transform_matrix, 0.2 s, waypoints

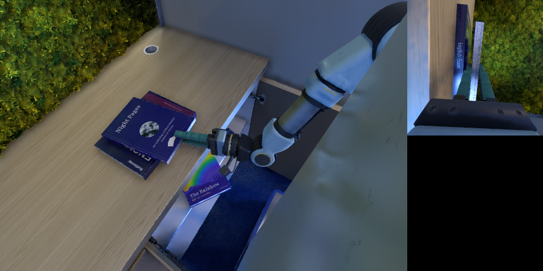R 701 36 460, 95 31 -4, 4 1 100, 16. Camera 415 301 1028, 33 -45 -83, -85 -53 -5
matrix: -0.306 0.039 0.951 0.701 0.952 0.007 0.306 0.036 0.005 0.999 -0.039 0.460; gripper: 0.016

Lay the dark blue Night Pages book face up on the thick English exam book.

matrix: -0.314 0.008 0.949 0.701 0.949 0.005 0.314 0.031 -0.002 1.000 -0.009 0.448; gripper: 0.000
